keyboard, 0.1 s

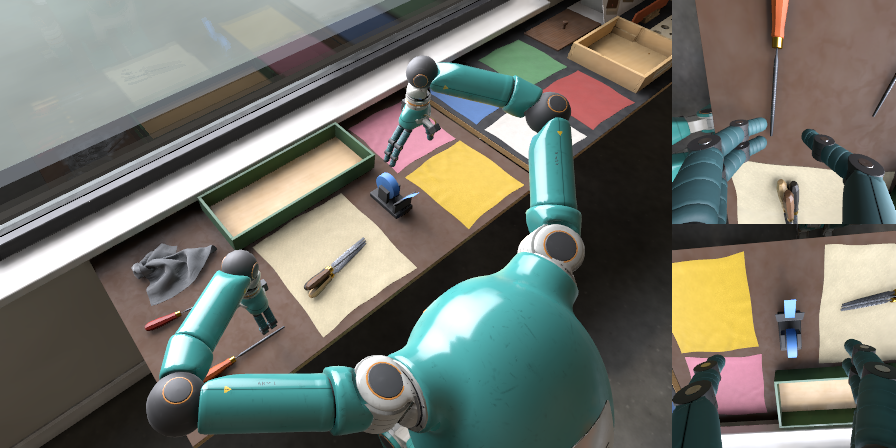R 184 868 910, 0 100 0, -79 0 -61, 126, tips 0 -75 146, 12 74 147, -12 74 147. L -207 1032 496, 2 100 1, -63 1 78, 38, tips 0 28 145, 12 -27 146, -12 -27 147. Base. Camera 1119, -2 80 60, 100 2 0

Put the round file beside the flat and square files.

L> a13 f1 s14 e1
